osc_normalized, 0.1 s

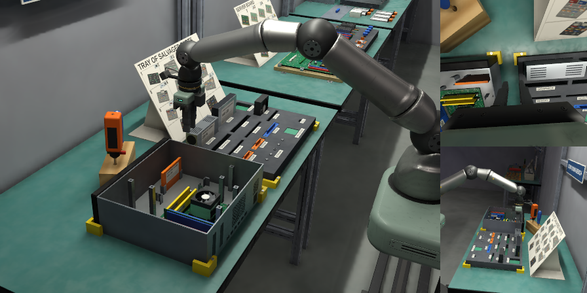R 704 59 139, 1 0 -100, -1 -100 0, 22. Base. Camera 92 1221 800, 35 -80 -49, -91 -42 3

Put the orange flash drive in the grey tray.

[-0.004, 0.029, 0.000, -0.001, 0.000, -0.124, 0.59, 0.000, 0.000, 0.000]
